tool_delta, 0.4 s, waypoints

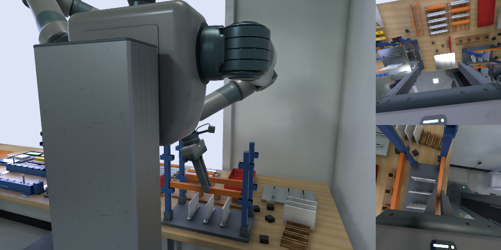R 67 371 856, 32 94 -12, -36 0 -93, 12. L -270 32 1175, 0 100 0, 93 0 -36, 128. Base. Camera 1342, 0 17 99, 100 0 0

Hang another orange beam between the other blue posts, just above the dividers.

R496500510500500500488 L500500500 B500500500
